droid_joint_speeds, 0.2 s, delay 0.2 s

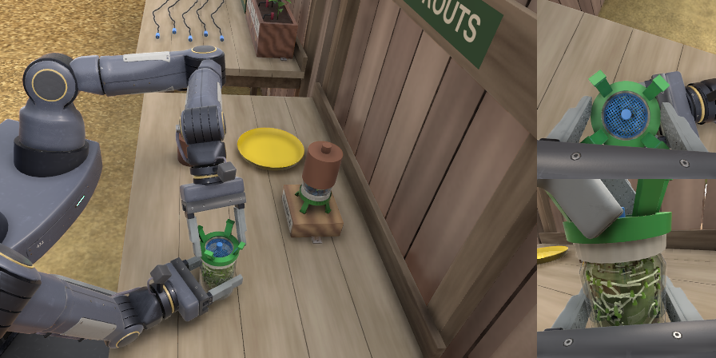R joints 20 70 13 104 113 60 -11, 548 -14 51, 61 79 -1, 79 -61 0, 70. L joints 26 76 80 98 85 -64 19, 538 -30 133, 34 -45 -82, -80 -60 0, 76. Torso joints 517. Camera 694 -566 764, -12 76 -63, 96 25 12

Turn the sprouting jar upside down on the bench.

[0.00, 0.00, 0.00, 0.01, 0.00, 0.01, -0.01, 0.45, 0.00, 0.00, 0.00, 0.01, -0.01, 0.00, 0.01, 0.18, 0.003]
